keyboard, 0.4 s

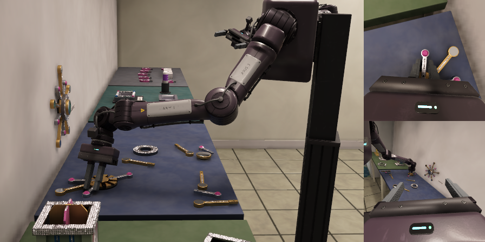R 208 141 1905, -65 7 -75, -71 -39 58, 110. L -253 519 1125, -16 86 -49, -96 -1 30, 20. Base. Camera 539, 1 27 96, 100 -3 0

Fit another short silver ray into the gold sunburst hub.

L> a1 r8 s1 z10
